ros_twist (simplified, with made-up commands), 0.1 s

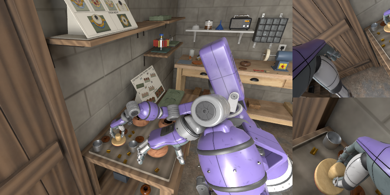R 684 -5 912, 0 0 -100, 99 11 0, 27, tips 15 23 124, 23 67 125, 6 63 125, -10 43 56. L 370 350 1202, 0 0 -100, -100 0 0, 96, tips 15 12 123, 21 -106 124, 4 -106 125, -13 -107 122. Base. Camera 336 680 1592, 20 -85 -49, -98 -22 -2

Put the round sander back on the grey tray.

right_twist: {linear: {x: 0.001, y: 0.009, z: -0.024}, angular: {x: 0.00, y: 0.00, z: 0.00}}
right_gripper: {position: 0.012}
right_thumb: {thumb_x: 0.000, thumb_y: 0.000, thumb_z: 0.000}
right_index: {index_x: 0.000, index_y: 0.000, index_z: 0.000}
right_middle: {middle_x: 0.000, middle_y: 0.000, middle_z: 0.000}
right_ring: {ring_x: 0.000, ring_y: 0.000, ring_z: 0.000}
left_twist: {linear: {x: 0.000, y: 0.000, z: 0.000}, angular: {x: 0.00, y: 0.00, z: 0.00}}
left_gripper: {position: 0.096}
left_thumb: {thumb_x: 0.000, thumb_y: 0.000, thumb_z: 0.000}
left_index: {index_x: 0.000, index_y: 0.000, index_z: 0.000}
left_middle: {middle_x: 0.000, middle_y: 0.000, middle_z: 0.000}
left_ring: {ring_x: 0.000, ring_y: 0.000, ring_z: 0.000}
cmd_vel: {linear: {x: 0.000, y: 0.000}, angular: {z: 0.00}}
